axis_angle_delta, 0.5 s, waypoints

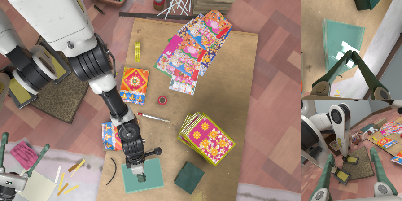R 345 -81 305, -61 78 -14, 77 53 -36, 124. L 719 137 75, 57 -29 -76, 68 -35 64, 0. Camera 583 293 1138, -11 8 -99, 60 80 0

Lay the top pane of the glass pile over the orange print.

right position: 0.0 0.0 0.0
left position: -2.3 1.1 -0.2; rotation: -0.80 0.60 0.01 0.5
